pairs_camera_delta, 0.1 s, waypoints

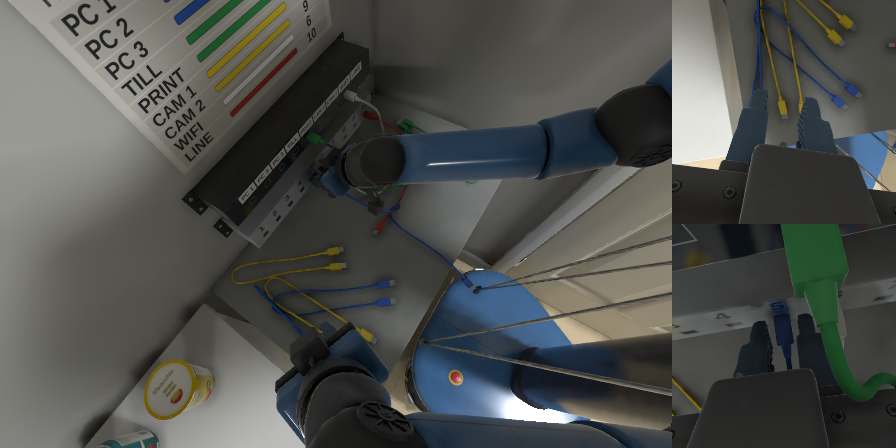R -33 -104 668, -47 -3 88, 58 -76 28, 24. L -22 151 386, -18 4 98, 79 -59 17, 28. Base. Camera 1464, -13 -42 -90

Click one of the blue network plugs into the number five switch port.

R: position x=+0 y=+1 z=-1 rotation rx=+0.2 ry=-0.2 rz=-0.6 grip=+6 | L: position x=+1 y=-1 z=+0 rotation rx=+0.3 ry=-0.1 rz=-0.1 | base forward=+0 left=+0 turn_left=+0.0
